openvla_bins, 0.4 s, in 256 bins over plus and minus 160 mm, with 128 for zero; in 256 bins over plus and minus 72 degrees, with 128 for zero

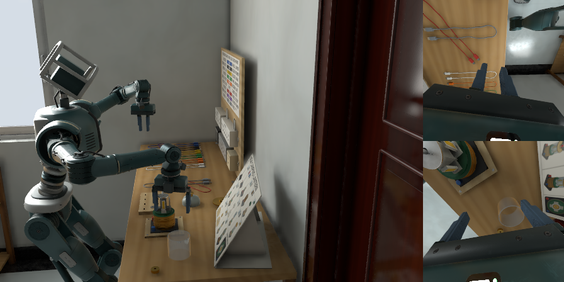R -142 242 1512, 0 96 29, 98 5 -17, 108. L -330 -61 2056, 1 96 29, -99 -3 14, 27. Base. Camera 805, -1 -96 -29

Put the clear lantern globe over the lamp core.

148 166 87 128 143 132 249 128 128 128 128 128 128 62 128 128 128
